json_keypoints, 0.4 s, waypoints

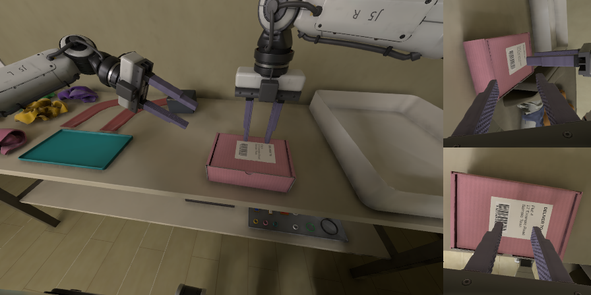R 483 -33 129, 0 0 -100, -2 -100 0, 45. L 487 154 176, -2 -87 -50, -1 -50 87, 60. Base. Head 9 43. Camera 152 13 388, 72 11 -68, 15 -99 0
{"right": {"points": [483.0, -32.7, 248.6, 484.1, -0.1, 128.6, 482.6, -65.5, 128.6]}, "left": {"points": [489.1, 258.1, 236.4, 486.7, 134.2, 211.1, 487.8, 174.1, 141.8]}, "base": [0.0, 0.0, 0.000], "head": [0.151, 0.752]}

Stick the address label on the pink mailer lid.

{"right": {"points": [481.1, -115.6, 282.3, 482.5, -65.7, 162.2, 480.1, -165.9, 162.4]}, "left": {"points": [489.4, 257.6, 236.2, 487.0, 133.7, 210.9, 488.0, 173.7, 141.6]}, "head": [0.150, 0.752]}
